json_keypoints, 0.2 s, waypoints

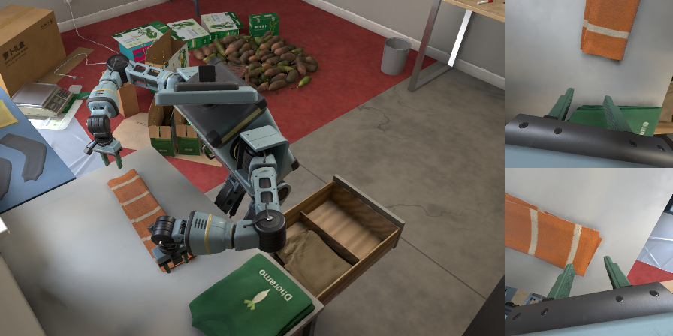R 431 -275 271, -7 7 -100, 57 -81 -10, 55. L 444 351 311, -12 -9 -99, -99 2 12, 55. Base. Camera 741 1213 1558, -42 -61 -68, -83 55 2
{"right": {"points": [439.4, -283.7, 390.8, 409.6, -245.1, 275.0, 452.6, -305.9, 267.8]}, "left": {"points": [458.4, 361.7, 430.0, 406.5, 351.9, 316.0, 480.6, 350.1, 306.9]}, "base": [0.0, 0.0, 0.000]}

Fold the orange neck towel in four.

{"right": {"points": [424.2, -284.0, 375.9, 408.3, -238.8, 259.7, 431.8, -309.5, 253.0]}, "left": {"points": [444.6, 395.2, 435.1, 396.5, 382.5, 319.7, 470.9, 380.5, 313.1]}, "base": [-0.1, 0.0, 0.000]}
